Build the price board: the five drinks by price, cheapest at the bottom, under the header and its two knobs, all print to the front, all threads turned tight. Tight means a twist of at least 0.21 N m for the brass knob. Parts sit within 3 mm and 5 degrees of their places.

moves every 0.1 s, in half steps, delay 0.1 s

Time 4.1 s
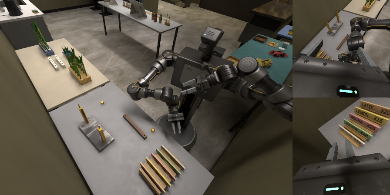C547 R559703356514553416401500483025e487676422 L553627382418557507531533589110e651599334

L498482510500508500500
L494462521500518500500
L489436536500532500500
L483416548500542500500
L483406554500548500500
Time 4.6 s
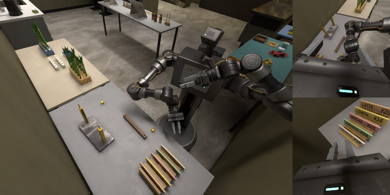C547 R559703356514553416401500483025e487676422 L552618387420557520545533583110e651599335

L481402555501550502500
L485410550501546502500
L488420544500540500500
L492442533500528500500
L494460524501520502500
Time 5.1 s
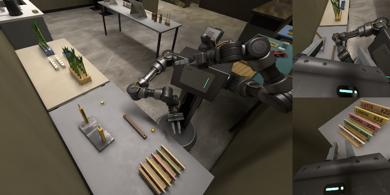C547 R559703356514553416401500483025e487676422 L548596400434557549573533560110e642592340

L498480510
hold
L502500499500500500500
hold
hold
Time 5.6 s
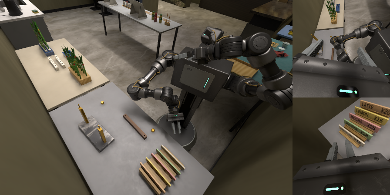C547 R559703356514553416401500483025e487676422 L547592402437557553576533555110e639590342

hold
R500498500 L500498500
R502490499e500490500 L500490500e504486502
R502474499e500474500 L500474500e504470502
R500456500e500456497 L501456502e501458502
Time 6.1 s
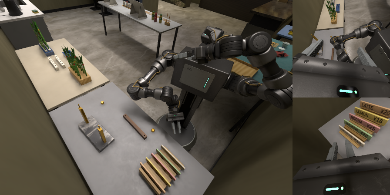C547 R559702356514553416401500483025e487675422 L547591402437557553576533555110e639589342

R500450503e500446494 L501450502e500452503
R501452502e502450496 L501452502e500454503
R501464502e501466504 L500464500e500460497
R500480500e499486508 L499480498e499478496
L499494498
